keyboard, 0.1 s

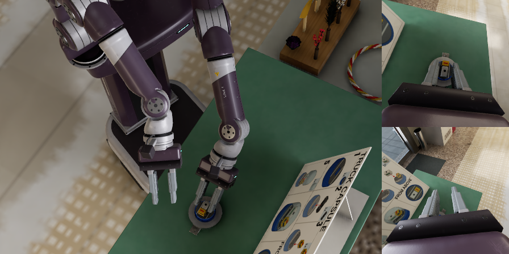R -177 1352 540, 3 63 -78, -100 1 -3, 32. L -93 1550 599, -37 70 -61, -85 0 52, 32. Camera 1614, -7 88 47, 100 8 0

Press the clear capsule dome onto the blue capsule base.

R> a1 r1 z40 L> d8 r12 w4
